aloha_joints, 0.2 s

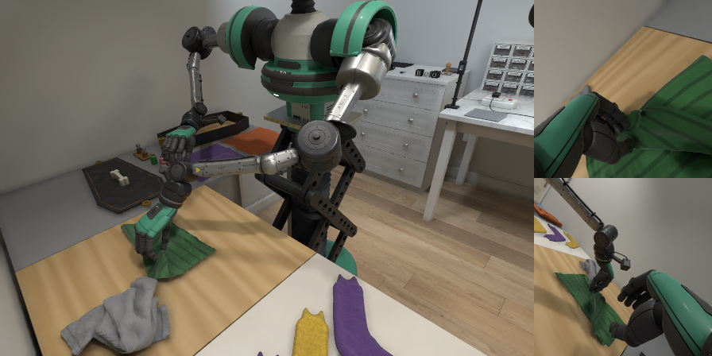R joints -3 90 -42 132 -75 -24 135, 376 -192 903, 48 32 -82, 67 47 57, 34, tips 15 22 125, 21 71 125, 4 71 125, -12 72 122, -27 73 110. L joints 55 10 -75 68 20 -58 59, 570 -33 786, 2 0 -100, -99 12 -2, 16, tips 15 -31 124, 21 -62 125, 4 -62 125, -12 -63 122, -27 -65 110. Torso joints 303. Base. Camera 772 616 1330, -59 -63 -50, -71 70 -5
[0.957, 0.180, -1.307, 1.180, 0.342, -1.018, 1.038, 0.17, 0.015, -0.031, 0.124, 0.021, -0.062, 0.125, 0.004, -0.062, 0.125, -0.012, -0.063, 0.122, -0.027, -0.065, 0.110, -0.053, 1.565, -0.736, 2.304, -1.307, -0.416, 2.362, 0.35, 0.015, 0.022, 0.125, 0.021, 0.071, 0.125, 0.004, 0.071, 0.125, -0.012, 0.072, 0.122, -0.027, 0.073, 0.110, 0.303, 0.000, 0.000, 0.000]

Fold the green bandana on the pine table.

[0.950, 0.173, -1.310, 1.161, 0.333, -1.003, 1.041, 0.17, 0.015, -0.031, 0.124, 0.021, -0.063, 0.125, 0.004, -0.062, 0.125, -0.013, -0.064, 0.122, -0.027, -0.065, 0.110, -0.053, 1.565, -0.736, 2.304, -1.307, -0.416, 2.361, 0.35, 0.015, 0.022, 0.125, 0.021, 0.071, 0.125, 0.004, 0.071, 0.125, -0.012, 0.072, 0.122, -0.028, 0.073, 0.110, 0.303, 0.000, 0.000, 0.000]
